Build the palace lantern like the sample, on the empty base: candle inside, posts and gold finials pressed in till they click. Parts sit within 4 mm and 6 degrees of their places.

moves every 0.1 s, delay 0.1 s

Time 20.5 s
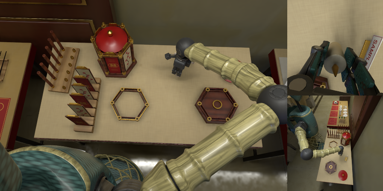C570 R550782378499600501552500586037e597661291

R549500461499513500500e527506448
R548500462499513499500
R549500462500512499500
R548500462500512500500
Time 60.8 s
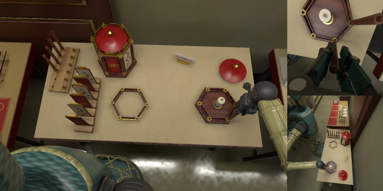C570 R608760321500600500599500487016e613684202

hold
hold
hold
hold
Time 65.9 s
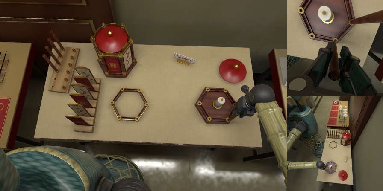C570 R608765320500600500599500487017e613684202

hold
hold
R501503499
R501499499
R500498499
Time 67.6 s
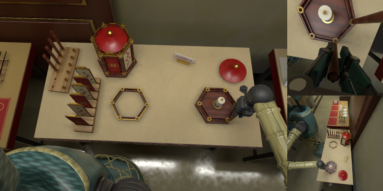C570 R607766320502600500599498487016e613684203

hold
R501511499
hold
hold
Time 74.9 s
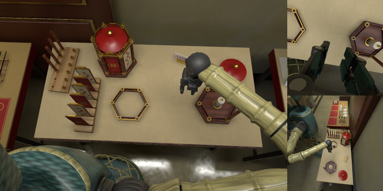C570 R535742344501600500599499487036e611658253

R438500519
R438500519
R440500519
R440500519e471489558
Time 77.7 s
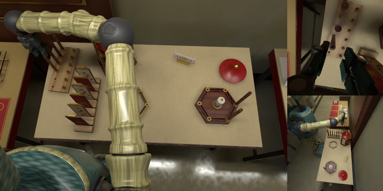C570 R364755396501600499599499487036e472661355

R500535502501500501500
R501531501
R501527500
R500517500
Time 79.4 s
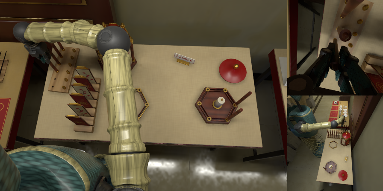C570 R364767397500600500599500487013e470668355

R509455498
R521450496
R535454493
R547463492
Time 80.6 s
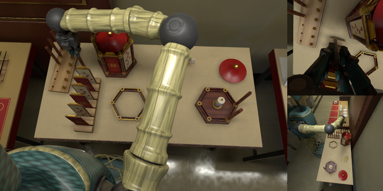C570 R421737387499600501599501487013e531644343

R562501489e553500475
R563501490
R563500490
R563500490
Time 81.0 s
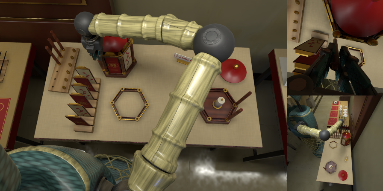C570 R451737382499600501599501487013e555643331

R562500490
R561500490e546505463
R562500491e544507461
R562501491e541506460
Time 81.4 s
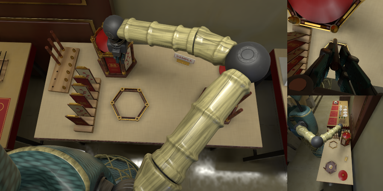C570 R474737378499600500599501487013e575645315

R562500491e539506458
R561499491e535507458
R562500491e532507457
R562500492500500499500e530509457
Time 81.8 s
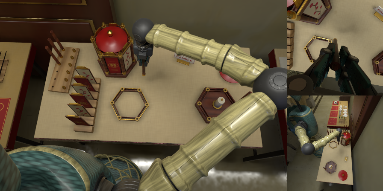C570 R505737374499600500599501487013e591648296

R562500493e528511457
R561500493
R561499493
R561499493
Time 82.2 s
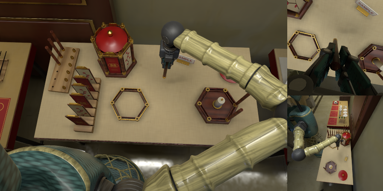C570 R529737371499600500599501487013e602652277

R561500493
R559500493
R557499494e512512468
R554499495e509512474
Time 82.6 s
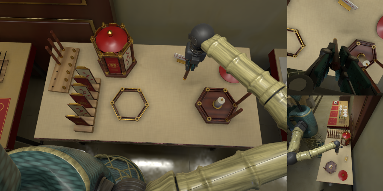C570 R555737368499600500599501487013e609657261

R552499495e507509477
R549500495e506506478
R546501495e505507481
R544503496e504508485
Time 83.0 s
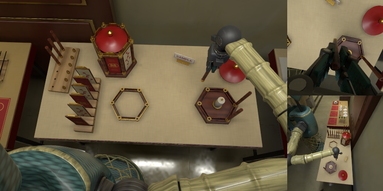C570 R580738366499600500599501487013e612660251

R540505497
R537507497
R534510496
R530512497
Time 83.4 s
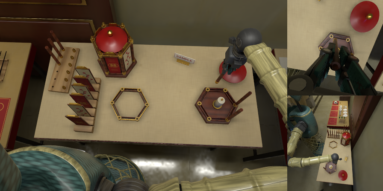C570 R595741364499600500599501487013e613663247

R526515497
R521518497500500499500
R517519498
R512518499
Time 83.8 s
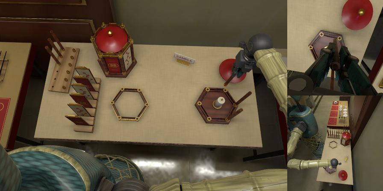C570 R607749363499600500599501487013e613665246

R507518499
R504517500
R502515500
R501512499
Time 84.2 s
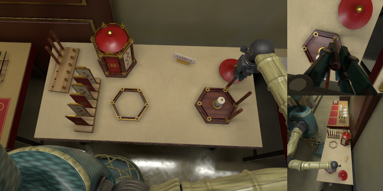C570 R610756363500600500599500487013e613667247

R499510499
R499506500
R499502500
hold
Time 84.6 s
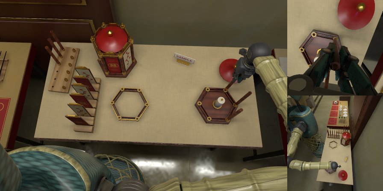C570 R610760363500600500599500487013e613667248

hold
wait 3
R498498500
hold
hold
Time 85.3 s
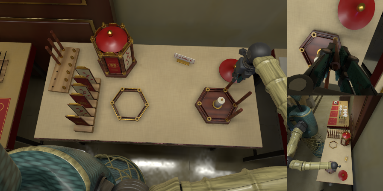C570 R609760363500600500599500487013e613667248

hold
R500500500
R501502500
R501504500
R500505500
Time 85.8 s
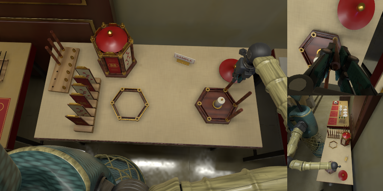C570 R610761363500600500599500487013e613668248

R499505500
R499505500
R499505500
R499505500
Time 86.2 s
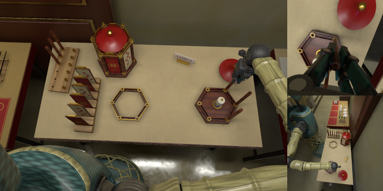C570 R610763363500600500599500487013e613668249

R499504500
R499504500
R499505500
R499508500
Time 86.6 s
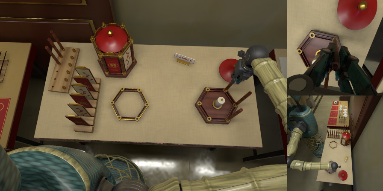C570 R610764363500600500599500487013e613668249

R500510500
R500512500
R500512499
R500501501
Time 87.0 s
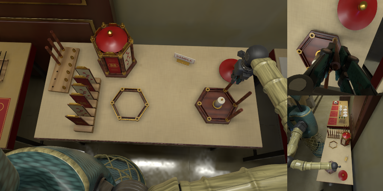C570 R610765363500600500599500487013e613668250

R500501500
hold
R499501500
hold
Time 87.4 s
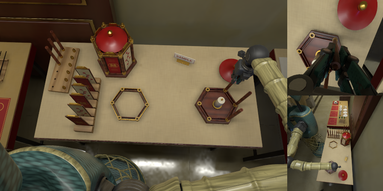C570 R610765363500600500599500487013e613668250

hold
R499500500500500500500
hold
hold
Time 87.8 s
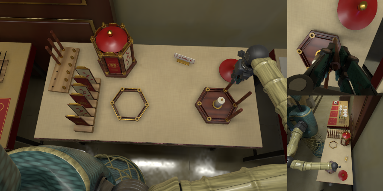C570 R610765363500600500599500487013e613668250

hold
R499499500
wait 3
R499499500500500500523
hold
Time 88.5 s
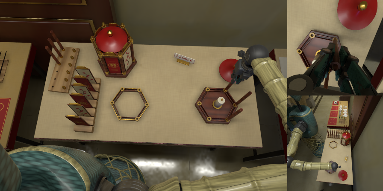C570 R610765363500600500599500487025e613668250

hold
hold
R499499500
R499491500
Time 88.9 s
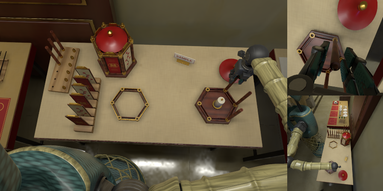C570 R610765363500600500599500487036e613668250

R499480499
R498471499
R497466500
R486462502
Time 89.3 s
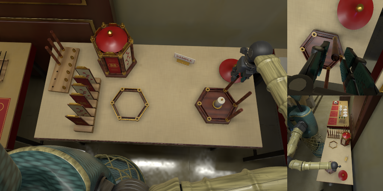C570 R610754363500600500599500487036e613666247

R472460504
R456466506
R445476508
R438485510
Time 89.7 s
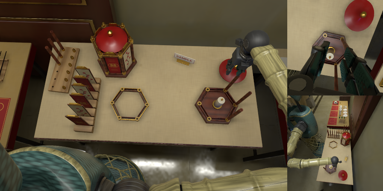C570 R593740365500600500599500487036e612661249

R437492510500500500500e495493521
R437496510
R438499509
R438501509
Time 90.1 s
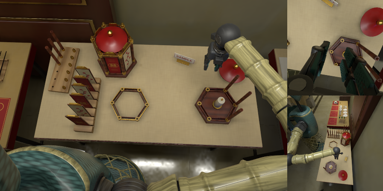C570 R563737370501600500599499487036e609656260

R437501510
R436500510
R437499510e484492538
R437500510
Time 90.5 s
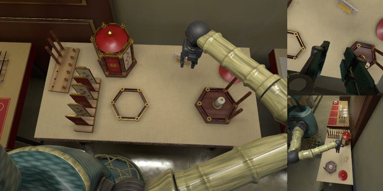C570 R536737374501600500599499487036e603651276

R438501510
R438500510
R437499511
R437499511e471493542
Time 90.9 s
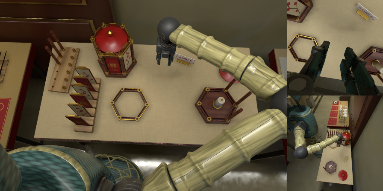C570 R509738379501600500599499487036e592646295

R438500511e469496542
R438501511e466496542
R438500512e463495541
R439500512e461496539
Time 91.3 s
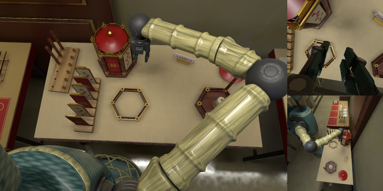C570 R486738383501600500599499487036e576644313

R439500512e459498538
R438500511
R439500512
R438499513
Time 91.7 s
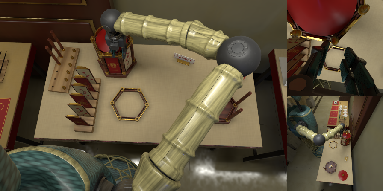C570 R456738389501600500599499487036e557643330

R438500513
R438500513e451504528
R439500513e450507526
R440500513
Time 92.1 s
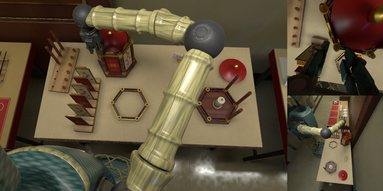C570 R429738394501600500599499487036e534644342

R439500514
R439500514
R439500514
R440501514
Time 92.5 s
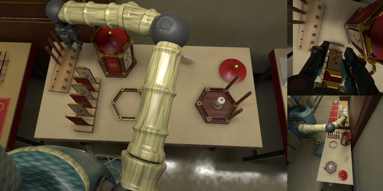C570 R406738400501600499599499487036e510646350

R439502514
R439506514
R440510514
R446520514
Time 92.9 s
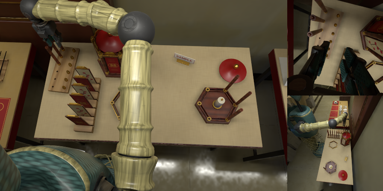C570 R376741406501600499599499487036e483652354

R454529512
R470535508
R487537504
R498536502
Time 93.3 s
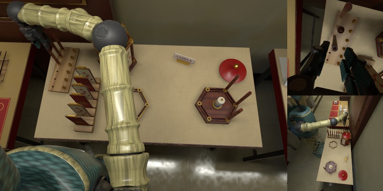C570 R365755408501600499599499487036e467664355

R502534501
R502529501
R501524500
R501515500
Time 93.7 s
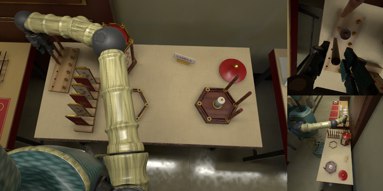C570 R365769409501600500599499487036e465672355

hold
hold
hold
hold
hold
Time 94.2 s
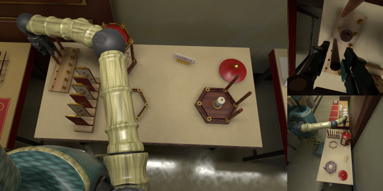C570 R365769409501600500599499487036e465672355

hold
R501500499
hold
hold
R500500500500500500464
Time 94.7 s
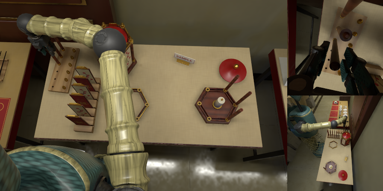C570 R366769409501600500599499487036e466672355

hold
hold
hold
R500499500
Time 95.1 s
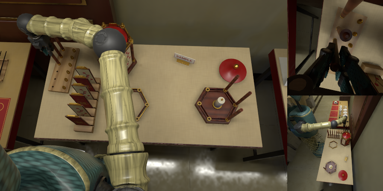C570 R366769409501600500599499487013e466672355

R500490500
R501478499
R505464497
R512453495
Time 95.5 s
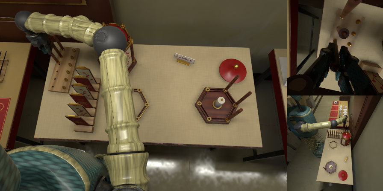C570 R366761408501600500599500487013e468667355

R525452491
R537456485
R547468480
R554477478
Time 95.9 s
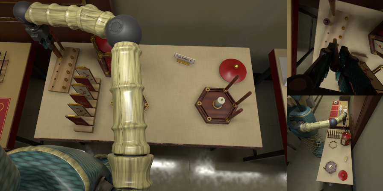C570 R381742403500600501599500487013e486652354

R557487477
R558494476
R559499476e561491487
R559499476
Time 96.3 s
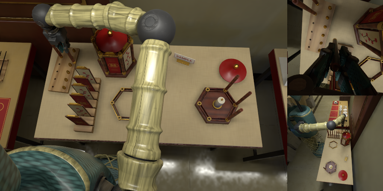C570 R405739393500600501599500487013e512644349

R559500476
R559501476
R559501476
R559500475e556497473
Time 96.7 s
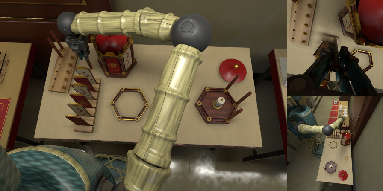C570 R431739382500600501599500487013e536640340

R559501475
R559501476
R559500477
R558500476e551502462
